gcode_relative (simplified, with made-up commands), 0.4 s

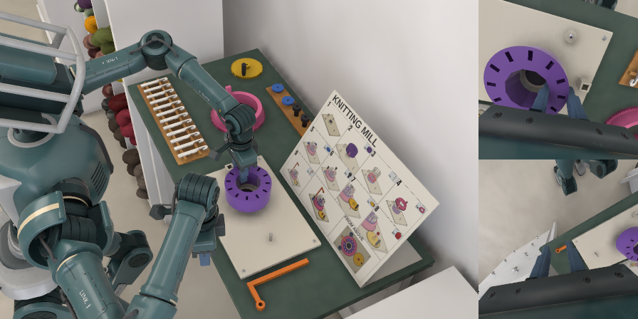R 304 -308 223, 0 1 -100, 23 97 0, 31. L 493 -9 73, 0 1 -100, -9 100 1, 31. Base. Camera 184 -861 1143, 23 63 -74, 94 -34 0

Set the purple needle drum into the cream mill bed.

T2 G91 G1 X-1.6 Y0.2 Z-2.6 A-0.2 B-0.1 C-0.2 S0.0
